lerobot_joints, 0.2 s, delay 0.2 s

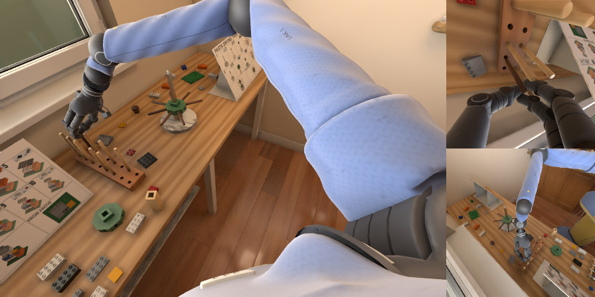R joints 98 13 -108 85 -36 16 36, 847 256 158, 3 62 -78, -71 57 42, 0, tips 0 -10 175, 15 14 178, -15 3 175. Torso joints 587. Base. Camera 129 -34 688, 59 -26 -76, -40 -91 0
{"j1.pos": 97.8, "j2.pos": 13.4, "j3.pos": -107.8, "j4.pos": 85.0, "j5.pos": -36.1, "j6.pos": 16.2, "j7.pos": 35.7, "grip.pos": 0, "thumb_x.pos": 0.0, "thumb_y.pos": -10.2, "thumb_z.pos": 175.5, "index_x.pos": 15.2, "index_y.pos": 14.0, "index_z.pos": 178.5, "middle_x.pos": -15.2, "middle_y.pos": 2.8, "middle_z.pos": 174.5, "t1.pos": 586.7, "forward.pos": 0.0, "left.pos": 0.0, "turn_left.pos": 0.0}

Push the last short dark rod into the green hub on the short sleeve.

{"j1.pos": 103.2, "j2.pos": 21.1, "j3.pos": -109.8, "j4.pos": 92.9, "j5.pos": -32.2, "j6.pos": 17.4, "j7.pos": 24.2, "grip.pos": 0, "thumb_x.pos": 0.0, "thumb_y.pos": 1.7, "thumb_z.pos": 170.2, "index_x.pos": 15.2, "index_y.pos": -0.7, "index_z.pos": 172.5, "middle_x.pos": -15.2, "middle_y.pos": 0.3, "middle_z.pos": 172.8, "t1.pos": 586.5, "forward.pos": 0.0, "left.pos": -0.1, "turn_left.pos": 0.0}
